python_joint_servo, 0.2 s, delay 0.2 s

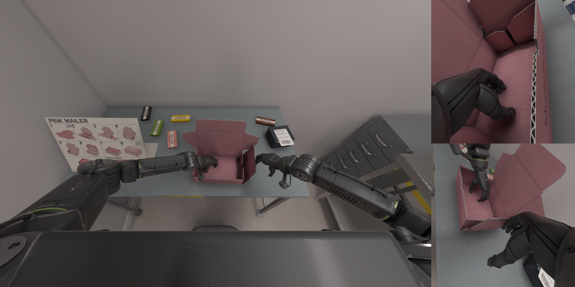R joints 5 64 -41 121 42 -38 11, 390 -215 137, 4 2 -100, 77 64 5, 64, tips 12 1 105, 17 78 106, 3 77 105, -10 78 102, -23 79 90. L joints 46 29 -93 83 35 -28 23, 445 26 15, 0 0 -100, -59 81 0, 41, tips 12 -12 105, 18 -66 105, 3 -66 105, -11 -66 102, -23 -68 92. Torso joints 927. Base. Head 0 56. Camera 122 -1 735, 56 0 -83, 0 -100 0
right.servo_j([0.095, 1.123, -0.708, 2.114, 0.735, -0.668, 0.187])
right.gripper.move(0.064)
right.move_thumb(0.012, 0.001, 0.105)
right.move_index(0.017, 0.078, 0.106)
right.move_middle(0.003, 0.077, 0.105)
right.move_ring(-0.010, 0.078, 0.102)
right.move_little(-0.023, 0.079, 0.090)
left.servo_j([0.798, 0.498, -1.630, 1.453, 0.615, -0.492, 0.406])
left.gripper.move(0.041)
left.move_thumb(0.012, -0.012, 0.105)
left.move_index(0.018, -0.066, 0.105)
left.move_middle(0.003, -0.066, 0.105)
left.move_ring(-0.011, -0.066, 0.102)
left.move_little(-0.023, -0.068, 0.092)
torso.move(0.927)
base.move(0.000, 0.000, 0.000)
head.move(-0.001, 0.976)

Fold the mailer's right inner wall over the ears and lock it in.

right.servo_j([0.363, 0.998, -0.884, 2.009, 1.076, -0.759, -0.284])
right.move_index(0.018, 0.078, 0.106)
right.move_middle(0.003, 0.078, 0.105)
left.servo_j([0.799, 0.487, -1.639, 1.434, 0.625, -0.492, 0.400])
left.gripper.move(0.044)
left.move_thumb(0.012, -0.013, 0.105)
left.move_index(0.018, -0.071, 0.106)
left.move_middle(0.003, -0.068, 0.107)
